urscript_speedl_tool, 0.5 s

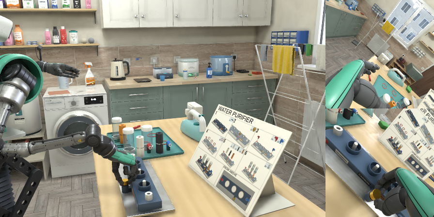R -143 513 984, 1 100 0, 89 -1 45, 15, tips 11 31 124, 23 63 125, 6 58 124, -10 41 58, -21 41 53. L -529 204 1691, 79 27 -55, -55 -8 -83, 96, tips 15 12 123, 21 -106 124, 4 -106 125, -13 -107 122, -28 -104 102. Base. Camera 570, 0 24 97, 100 2 0

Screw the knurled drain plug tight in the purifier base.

speedl(in_tool([-0.004, -0.001, 0.000, 0.01, -0.01, 1.89]), a=5) # right
rq_move(255) # right
set_thumb([0.003, -0.001, 0.000]) # right
set_index([0.000, 0.000, 0.000]) # right
set_middle([0.000, 0.000, 0.000]) # right
set_ring([0.000, 0.000, 0.000]) # right
set_little([-0.001, 0.002, -0.001]) # right
speedl(in_tool([0.000, 0.000, 0.000, 0.00, 0.00, 0.00]), a=5) # left
rq_move(0) # left
set_thumb([0.000, 0.000, 0.000]) # left
set_index([0.000, 0.000, 0.000]) # left
set_middle([0.000, 0.000, 0.000]) # left
set_ring([0.000, 0.000, 0.000]) # left
set_little([0.000, 0.000, 0.000]) # left
set_base([0.000, 0.001, 0.000])
